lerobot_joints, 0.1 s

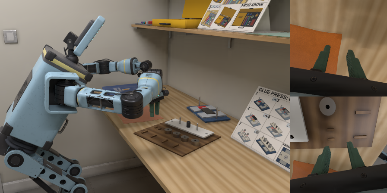R joints 117 46 -73 101 -93 104 -69, 531 -252 102, 0 -2 -100, -84 -54 1, 36. L joints 122 23 -83 65 -94 95 -50, 647 176 76, 0 0 -100, 100 -3 0, 36. Torso joints 308. Base. Camera -28 -1552 613, 35 89 -28, 93 -36 0
{"right_j1.pos": 117.0, "right_j2.pos": 46.3, "right_j3.pos": -72.9, "right_j4.pos": 101.1, "right_j5.pos": -92.5, "right_j6.pos": 103.8, "right_j7.pos": -69.1, "right_grip.pos": 33, "left_j1.pos": 122.4, "left_j2.pos": 23.4, "left_j3.pos": -83.5, "left_j4.pos": 65.1, "left_j5.pos": -93.5, "left_j6.pos": 95.0, "left_j7.pos": -50.4, "left_grip.pos": 33, "t1.pos": 307.6, "forward.pos": 0.0, "left.pos": 0.0, "turn_left.pos": 0.0}

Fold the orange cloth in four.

{"right_j1.pos": 117.3, "right_j2.pos": 35.5, "right_j3.pos": -74.3, "right_j4.pos": 90.5, "right_j5.pos": -94.9, "right_j6.pos": 102.4, "right_j7.pos": -56.6, "right_grip.pos": 33, "left_j1.pos": 122.4, "left_j2.pos": 23.4, "left_j3.pos": -83.5, "left_j4.pos": 65.1, "left_j5.pos": -93.6, "left_j6.pos": 94.9, "left_j7.pos": -50.3, "left_grip.pos": 33, "t1.pos": 306.7, "forward.pos": 0.1, "left.pos": -0.1, "turn_left.pos": 0.0}
